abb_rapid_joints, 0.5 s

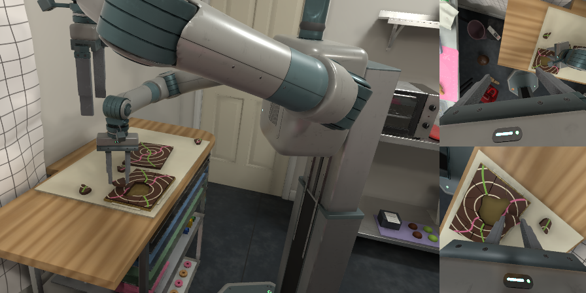R joints 65 34 -80 102 68 -90 -30, 578 -154 58, 1 0 -100, 99 11 1, 44. L joints 109 28 -88 97 108 -98 71, 585 105 413, 0 0 -100, 0 -100 0, 128. Torso joints 801. Base. Camera 421 842 634, -17 -90 -40, -99 14 10
T_ROB_R: MoveAbsJ [64.7,33.7,-80.1,102.3,67.9,-89.8,-29.7], vmax, fine, tool0;
T_ROB_R: g_MoveTo 43.8;
T_ROB_L: MoveAbsJ [109.0,27.6,-88.2,97.2,108.1,-98.2,71.2], vmax, fine, tool0;
T_ROB_L: g_MoveTo 128.0;
Set_torso [801.0];
Set_base [0.0,0.0,0.0];

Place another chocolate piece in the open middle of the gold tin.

T_ROB_R: MoveAbsJ [64.7,31.8,-83.6,108.1,67.1,-89.8,-42.6], vmax, fine, tool0;
T_ROB_R: g_MoveTo 40.0;
